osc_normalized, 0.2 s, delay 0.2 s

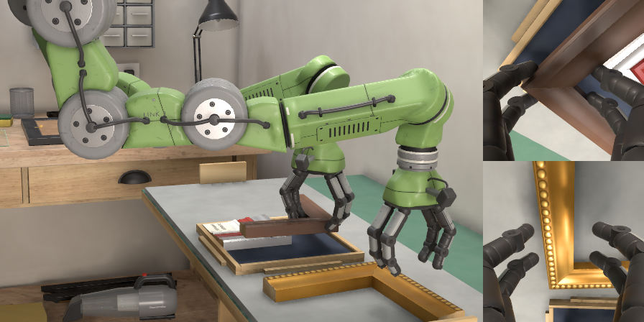R 570 -346 945, 0 0 -100, -100 -7 0, 60, tips 18 -38 146, 18 38 146, -18 38 147, -18 -38 146. L 525 -90 939, -1 1 -100, -68 74 1, 54, tips 17 36 146, 18 -34 146, -18 -35 146, -18 35 146. Base. Camera -57 -1347 1369, 32 92 -23, 95 -32 2

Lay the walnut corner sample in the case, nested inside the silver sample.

[0.000, 0.000, 0.000, 0.000, 0.000, 0.000, 0.04, 0.000, 0.000, 0.000, 0.000, 0.000, 0.000, 0.000, 0.000, 0.000, 0.000, 0.000, 0.000, 0.000, -0.001, 0.003, 0.000, 0.000, 0.000, 0.38, 0.000, 0.000, 0.000, 0.000, 0.000, 0.000, 0.000, 0.000, 0.000, 0.000, 0.000, 0.000, 0.000, 0.000, 0.000]
